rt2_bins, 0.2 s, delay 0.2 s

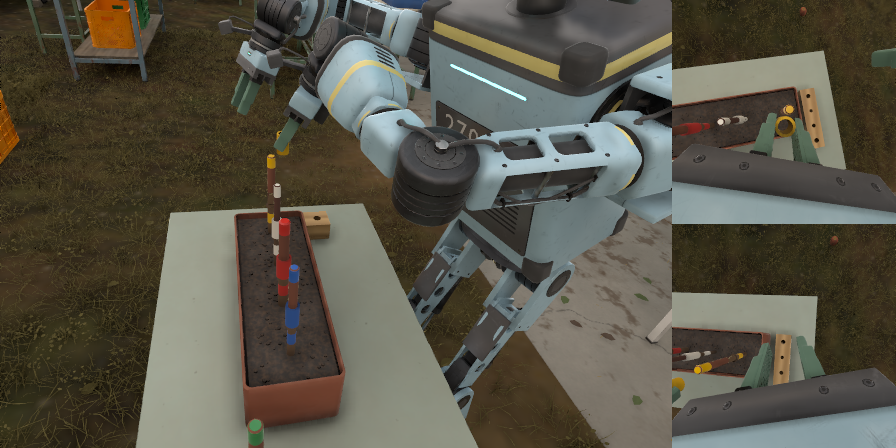R 427 -393 345, 43 0 -90, 0 -100 0, 36. L 404 -205 342, 36 -28 -89, -61 -79 0, 22. Base. Camera 701 493 706, -43 -69 -59, -88 47 9

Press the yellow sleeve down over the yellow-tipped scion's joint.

0 128 128 128 128 128 128 173 132 123 123 128 128 128 230 128 128 128
